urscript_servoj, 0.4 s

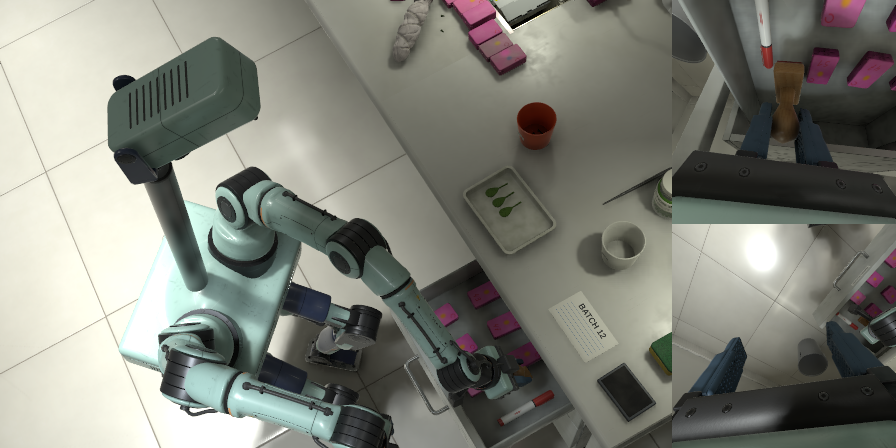R joints -23 9 -20 65 -17 95 -2, 356 -284 465, 0 0 -100, 0 100 0, 94. L joints -31 61 -8 61 -61 54 97, 539 8 149, 46 34 -82, -60 80 0, 30. Torso joints 143. Camera 601 -485 1961, -26 36 -90, 94 30 -16
servoj([-0.3958, 0.1585, -0.3553, 1.1385, -0.2988, 1.6521, -0.0412]) # right
rq_move(0) # right
servoj([-0.5371, 1.0703, -0.1423, 1.0658, -1.0692, 0.9414, 1.6844]) # left
rq_move(174) # left
set_torso([0.143])

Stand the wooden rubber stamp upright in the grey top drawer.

servoj([-0.3987, 1.2714, -0.1472, 0.8223, -1.0576, 0.8588, 1.5919]) # left
rq_move(255) # left
